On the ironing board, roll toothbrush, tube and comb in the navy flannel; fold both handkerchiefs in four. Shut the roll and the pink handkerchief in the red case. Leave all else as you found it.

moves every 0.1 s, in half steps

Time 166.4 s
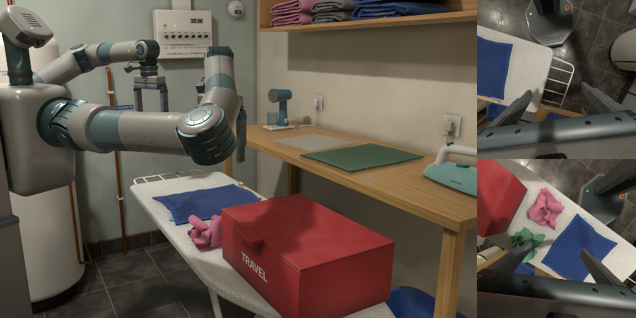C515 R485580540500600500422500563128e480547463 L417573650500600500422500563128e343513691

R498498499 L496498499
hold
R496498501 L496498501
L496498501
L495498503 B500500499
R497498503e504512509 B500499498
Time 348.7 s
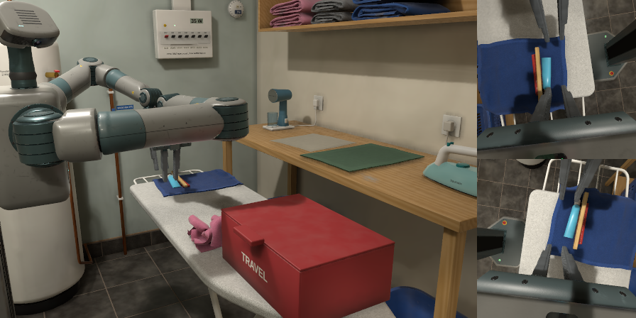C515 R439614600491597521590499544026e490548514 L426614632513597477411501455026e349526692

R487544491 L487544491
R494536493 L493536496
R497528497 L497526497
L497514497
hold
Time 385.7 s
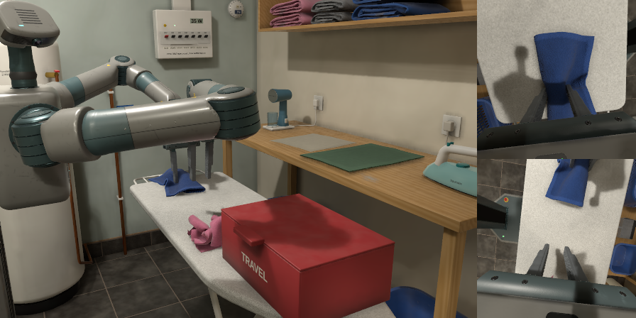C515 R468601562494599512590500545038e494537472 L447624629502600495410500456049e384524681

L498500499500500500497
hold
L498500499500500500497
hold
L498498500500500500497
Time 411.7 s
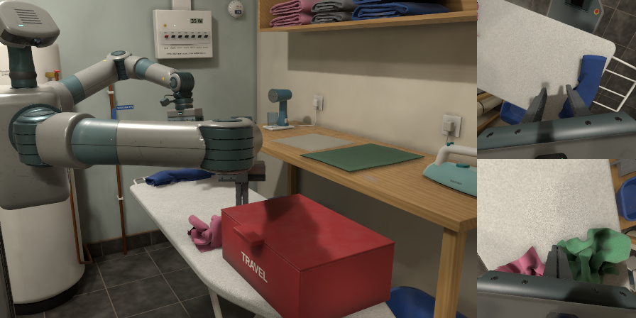C515 R500625533500600500600500497001e490549449 L454600619506599488417512555050e384519679

R502446500
R502430501500498500500
R504418501
R507412502500496500500
R509406504500496500500
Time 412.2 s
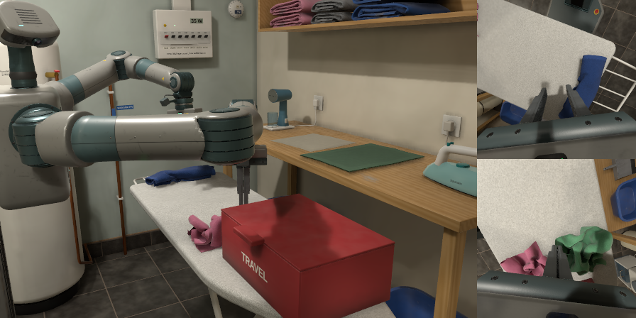C515 R501612533500600500600500498001e490544449 L454600619506599488417512555050e383519679

R509406504502494501500
R509406504e498456507
R509408504502494501500e496452509
R508406506502494501500e497454513
R505406505502494501500
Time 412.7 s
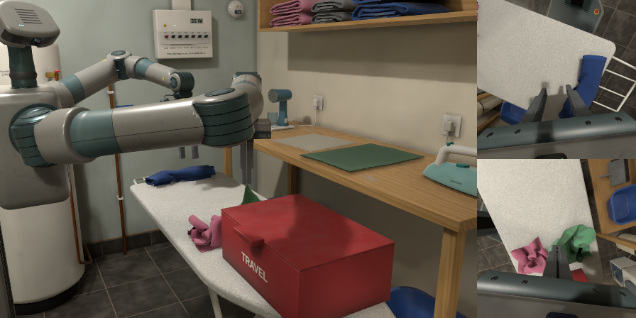C515 R503594534499600502600501502001e489535450 L454600619506599488417512555050e383519679

R503406505502494501500
R501406504504494501500
R497406505504492501500
R494406508507490502500
R493408512507490502500
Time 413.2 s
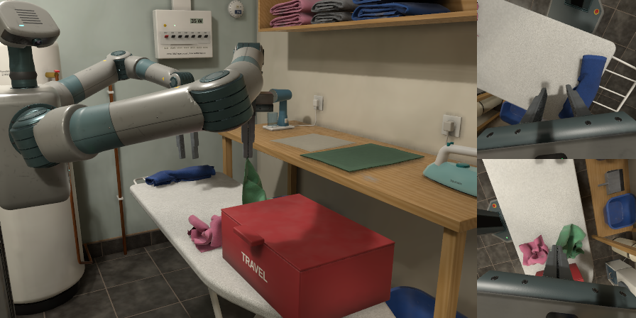C515 R504576535498600505600502506001e488527451 L454600619506599488417512555050e383519679

R490408517507490502500
R488408519507492502500e495458522
R485408522509490502500
R483408525509490502500
R482410527509490502500e493456530
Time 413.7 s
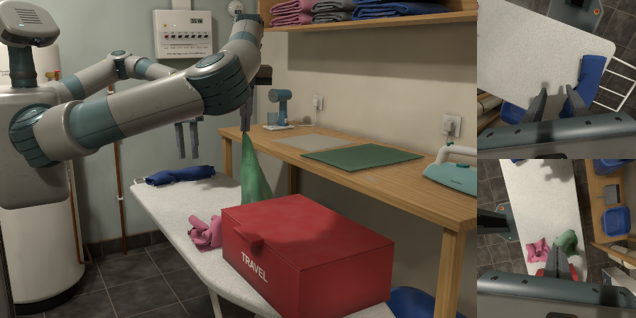C515 R502558539496599510599503513001e487519455 L454600619506599488417512555050e384519679

R481412531509490504500e487442530
R480414536509490504500e485442532
R477416541509488504500e489450538
R472420546511488502500e491460541
R467426551511488502500e494466545
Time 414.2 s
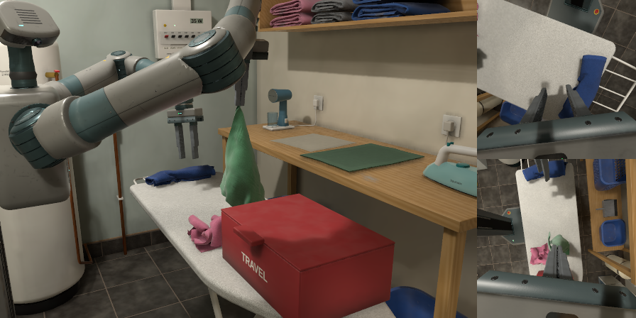C515 R498541547492598516598505520001e484509461 L454600619506599488417512555050e383519679

R462432554511488502500e495470547
R458438557511488502500e495472548
R453444563511486502500e494472551
R449448564511488502500e494476553
R448452566511488502500e495478555
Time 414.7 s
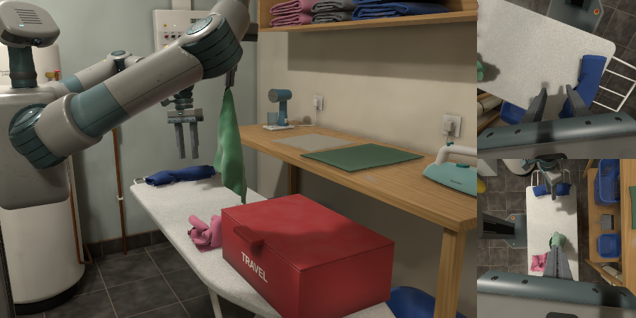C515 R490529558490597522596504529001e483503469 L454600619506599488417512555050e383519679

R446458566511490502500e495480555
R449464564509490502500e494482551
R454472556509492502500
R463476544507492502500
R473484533
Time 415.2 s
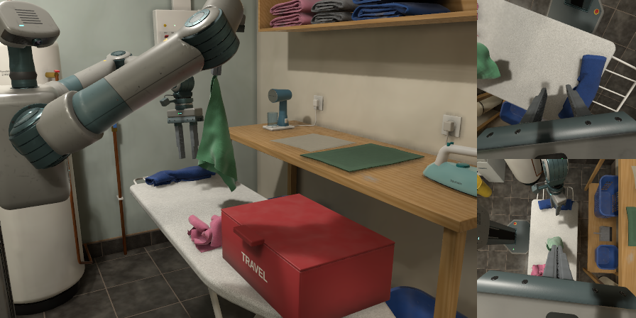C515 R481523570487596526594503535001e482499478 L454600619506599488417512555050e383519679

R482490519
R490494509502498500500
hold
hold
hold
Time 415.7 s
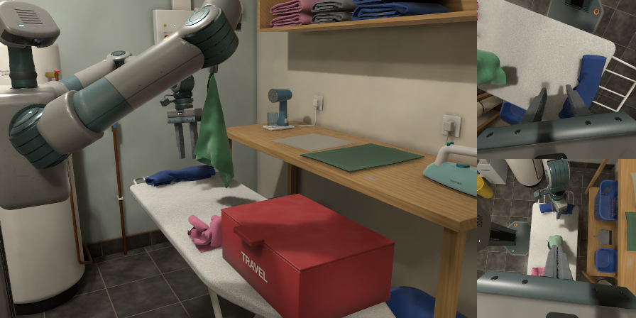C515 R479521573486595527593503537001e481498480 L454600619506599488417512555050e383519679

hold
hold
R498500499
R497500497
hold
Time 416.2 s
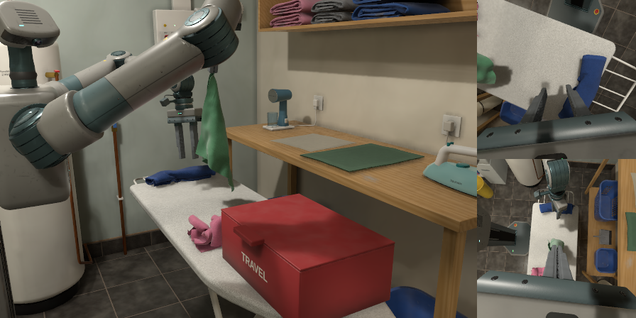C515 R479522573486595527593503537001e481498480 L454600619506599488417512555050e383519679

hold
hold
hold
hold
hold
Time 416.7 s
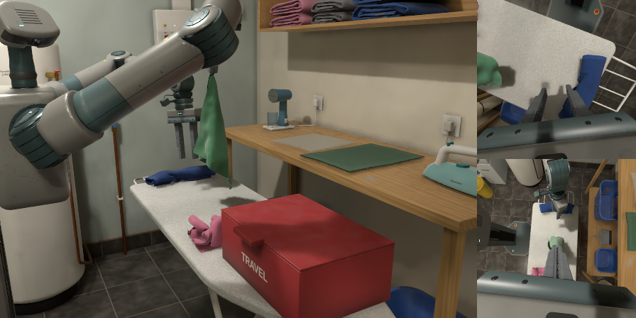C515 R479522573486595528593503537001e481498480 L454600619506599488417512555050e383519679

hold
hold
hold
hold
hold
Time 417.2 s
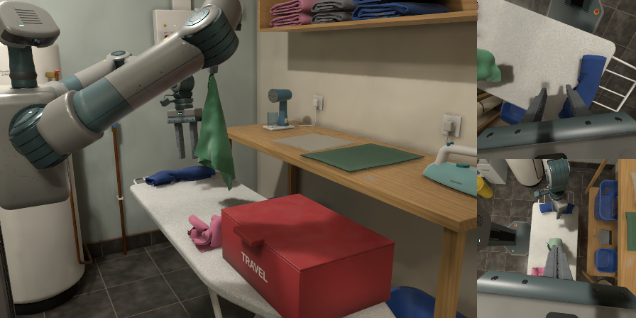C515 R479522573486595527593503537001e481498480 L454600619506599488417512555050e383519679

hold
hold
hold
hold
hold
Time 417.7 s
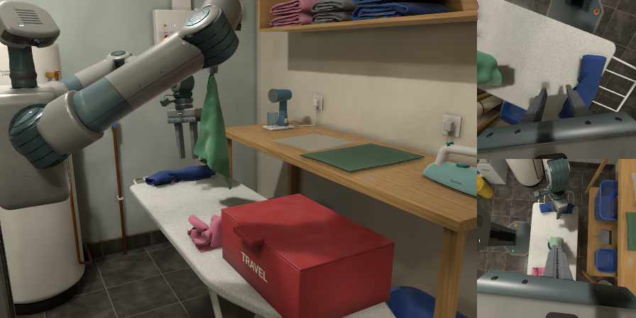C515 R479522573486595528593503537001e481498480 L454600619506599488417512555050e383519679

hold
hold
hold
hold
hold
